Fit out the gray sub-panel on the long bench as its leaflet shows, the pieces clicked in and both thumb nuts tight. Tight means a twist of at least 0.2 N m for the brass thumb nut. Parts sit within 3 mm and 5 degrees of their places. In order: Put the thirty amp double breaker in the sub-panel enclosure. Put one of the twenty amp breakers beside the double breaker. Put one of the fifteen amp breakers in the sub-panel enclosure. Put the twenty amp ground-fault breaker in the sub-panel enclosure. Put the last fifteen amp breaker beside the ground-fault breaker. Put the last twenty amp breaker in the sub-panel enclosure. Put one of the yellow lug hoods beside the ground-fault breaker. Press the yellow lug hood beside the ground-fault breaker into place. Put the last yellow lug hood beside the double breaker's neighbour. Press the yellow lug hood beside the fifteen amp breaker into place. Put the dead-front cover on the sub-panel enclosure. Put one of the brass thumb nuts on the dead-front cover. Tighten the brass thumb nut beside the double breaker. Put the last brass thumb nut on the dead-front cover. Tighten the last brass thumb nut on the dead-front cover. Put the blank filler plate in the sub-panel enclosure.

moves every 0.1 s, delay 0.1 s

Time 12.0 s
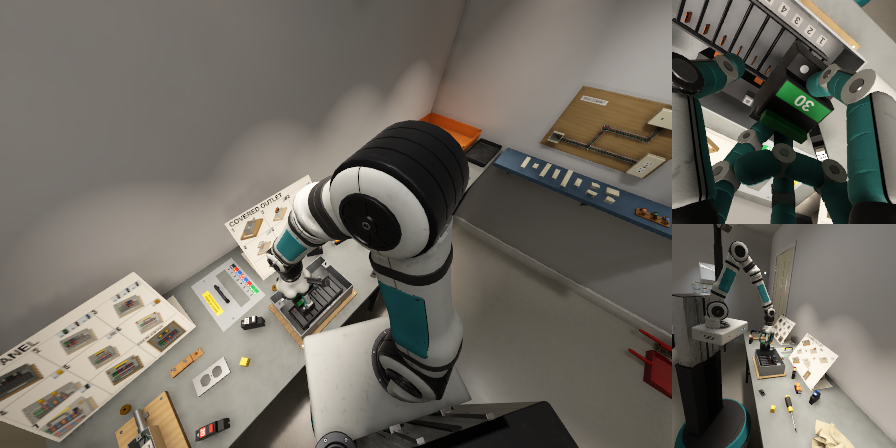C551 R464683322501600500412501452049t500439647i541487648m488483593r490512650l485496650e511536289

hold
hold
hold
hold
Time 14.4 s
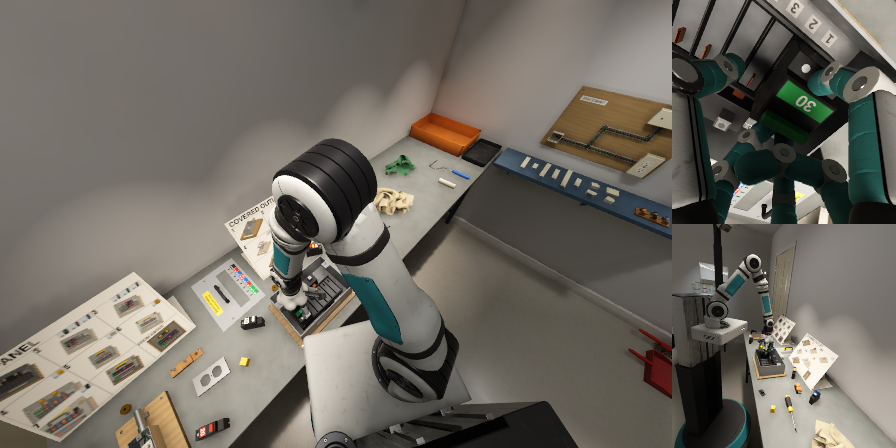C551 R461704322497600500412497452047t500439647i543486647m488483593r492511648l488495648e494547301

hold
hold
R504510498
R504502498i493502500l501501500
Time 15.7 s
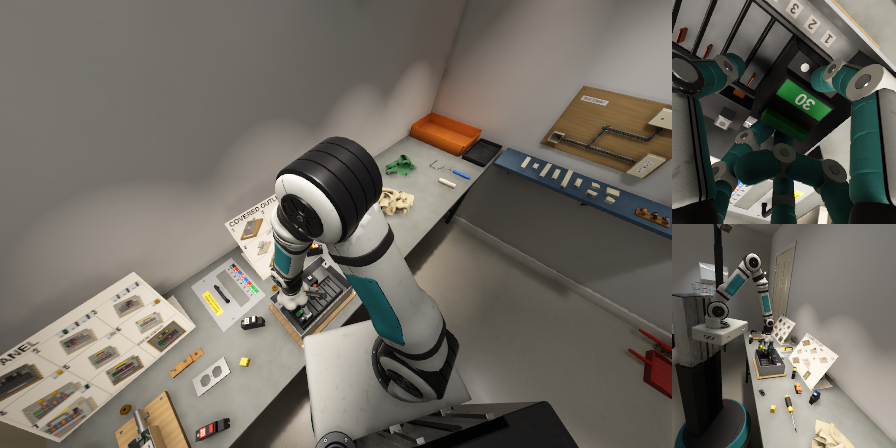C551 R462702321497600500412497453050t500439647i550484648m488483593r489514649l482494649e497545299

Ri502500499r497505500l495498500
Rr497505500l495498500
Rr498503499l497499499
hold
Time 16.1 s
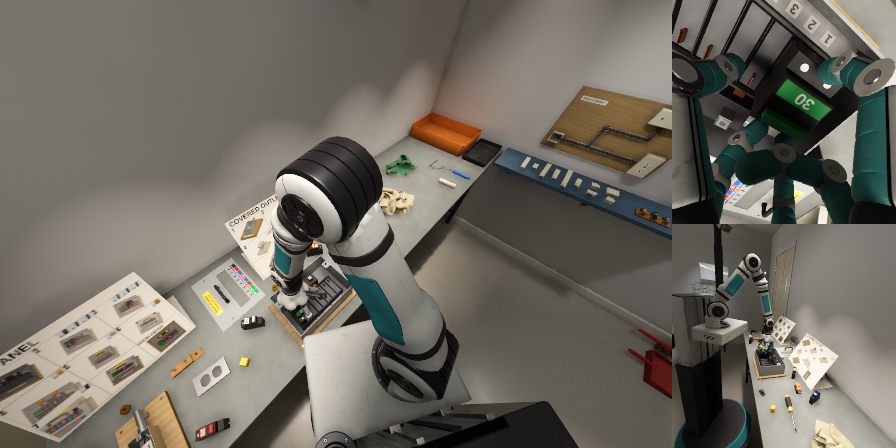C551 R462702321497600500412497452055t500439647i553483647m488483593r486520649l477492649e497545299

Rr500500498l500500498
hold
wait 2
R501487499
R501473499
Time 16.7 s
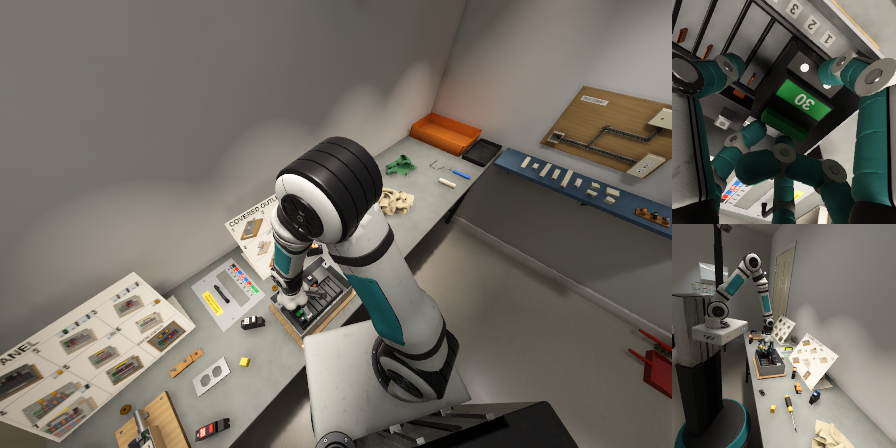C551 R462700321497600500412497452055t500439647i553483647m488483593r485520647l477492646e498544298

R502462499500503500500
R502456499500508500500
R500448499499513500500
R498444495499517500500
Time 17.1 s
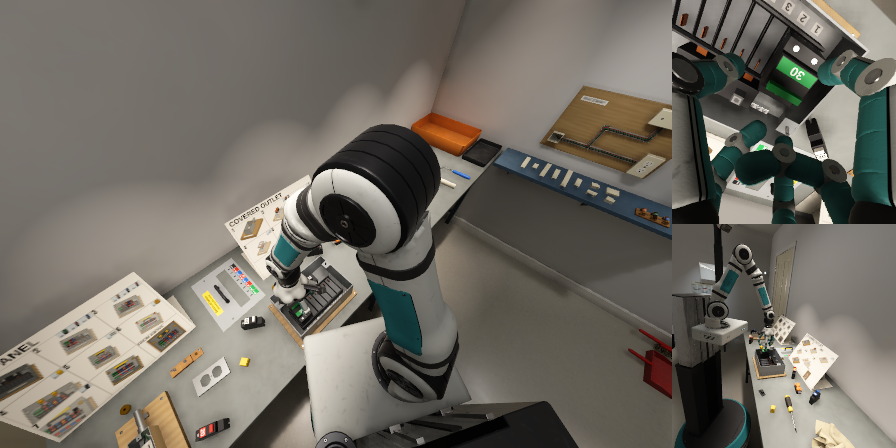C551 R462682321497600500407497462055t500439647i553483647m488483593r485520647l477492646e512535288

R490447483499520499500
R482455468499522499500
R474468456499524499500
R469480450499526500500
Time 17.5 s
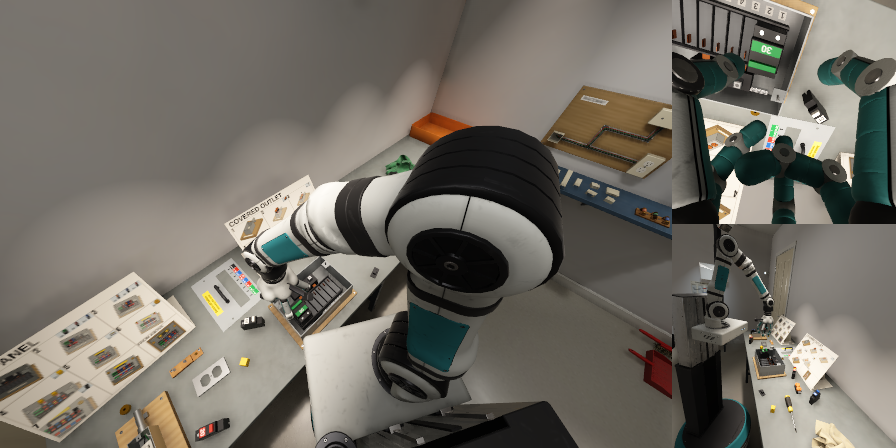C551 R455663309498600500400498494055t500439647i553483647m488483593r485520647l477492646e524531277

R467490447499527500500
R467496445499528500500
R467499445498529500500
R467500445498530500500
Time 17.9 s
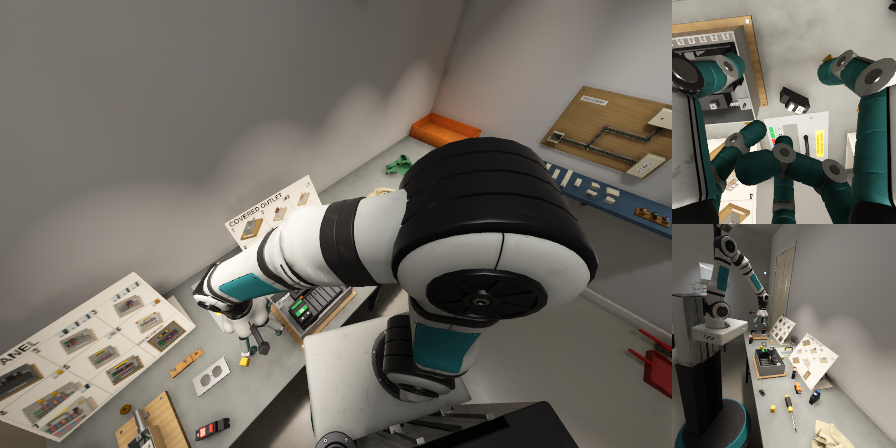C551 R441660286499600501406498534055t500439647i553483647m488483593r485520647l477492646e520532274

R467500445498530500500
R467501445499529500500
R467504445499529500500
R467508445499528501500
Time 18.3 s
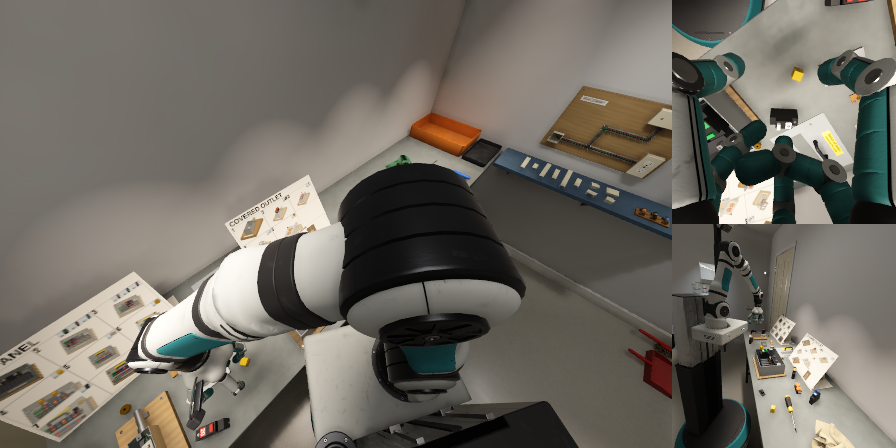C551 R427660263500600501429499571055t500439647i553483647m488483593r485520647l477492646e509535269

R468515447499527501500
R470523450499527500500
R476536460499525500500
R483548472499523500500
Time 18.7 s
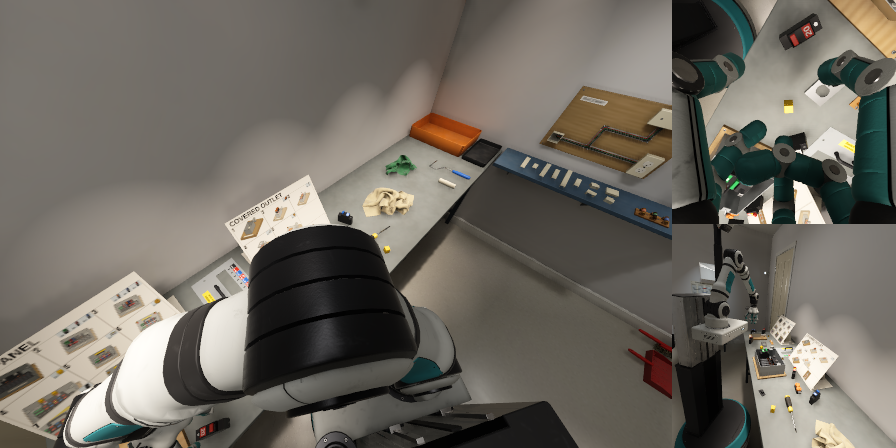C551 R415669243500600501462499592055t500439647i553483647m488483593r485520647l477492646e493543261

R492552486499520501500
R498551495499517501500
R501546500499513501500
R501541501499511501500
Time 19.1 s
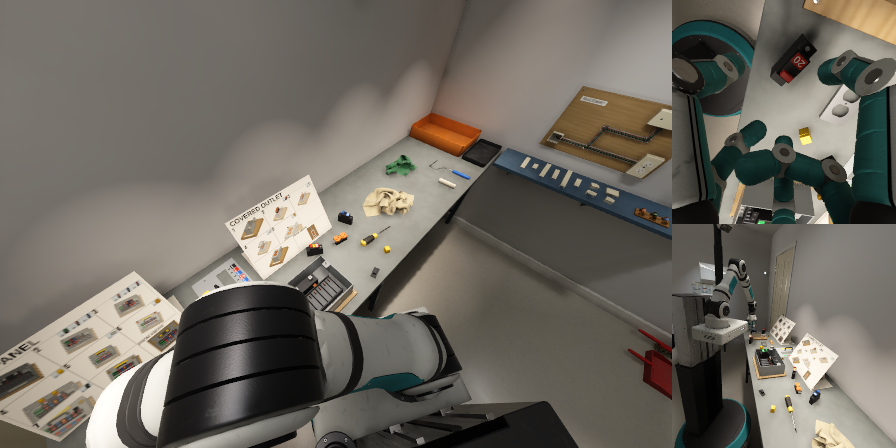C551 R413693239500600500488500599055t500439647i553483647m488483593r485520647l477492646e480553256

R501534500500507501500
R501527500500504500500
R501515500
R501505501
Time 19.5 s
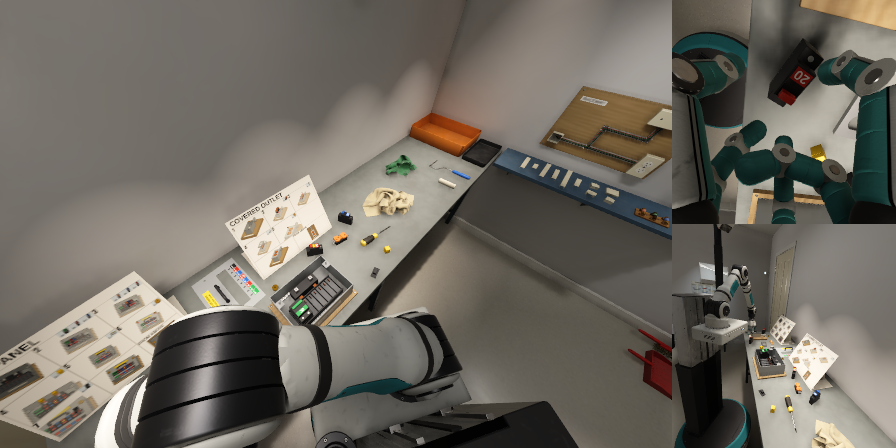C551 R413702239500600500494500600055t500439647i553483647m488483593r485520647l477492646e474559255

hold
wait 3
R501499501
R501499502
hold
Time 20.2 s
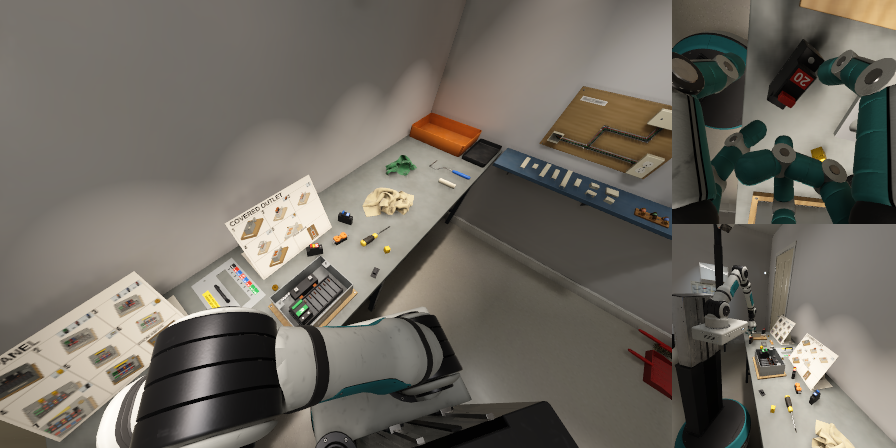C551 R413702239500600500494500600055t500439647i553483647m488483593r485520647l477492646e474559255

hold
hold
R501508500
R500517499
